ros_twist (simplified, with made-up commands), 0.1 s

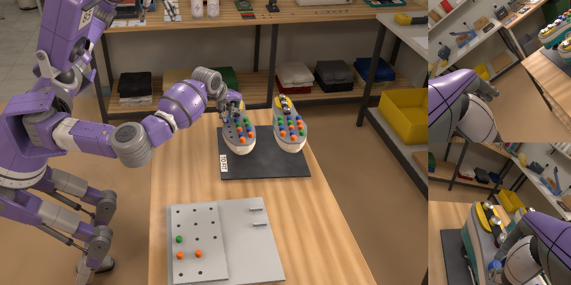R 640 -86 162, 3 2 -100, 74 67 4, 5, tips 16 32 124, 16 60 125, 7 45 63, -10 43 55. L 421 330 358, 0 0 -100, -100 0 0, 96, tips 15 12 123, 21 -106 124, 4 -106 125, -13 -107 122. Base. Camera 494 -1205 911, 7 79 -60, 100 -10 -1

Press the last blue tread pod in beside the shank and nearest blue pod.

right_twist: {linear: {x: 0.000, y: 0.000, z: -0.022}, angular: {x: 0.00, y: 0.00, z: 0.00}}
right_gripper: {position: 0.000}
right_thumb: {thumb_x: 0.017, thumb_y: 0.111, thumb_z: -0.060}
right_index: {index_x: 0.026, index_y: -0.106, index_z: -0.067}
right_middle: {middle_x: 0.000, middle_y: 0.000, middle_z: 0.011}
right_ring: {ring_x: 0.000, ring_y: -0.010, ring_z: 0.011}
left_twist: {linear: {x: 0.000, y: 0.000, z: 0.000}, angular: {x: 0.00, y: 0.00, z: 0.00}}
left_gripper: {position: 0.096}
left_thumb: {thumb_x: 0.000, thumb_y: 0.000, thumb_z: 0.000}
left_index: {index_x: 0.000, index_y: 0.000, index_z: 0.000}
left_middle: {middle_x: 0.000, middle_y: 0.000, middle_z: 0.000}
left_ring: {ring_x: 0.000, ring_y: 0.000, ring_z: 0.000}
cmd_vel: {linear: {x: 0.000, y: 0.000}, angular: {z: 0.00}}
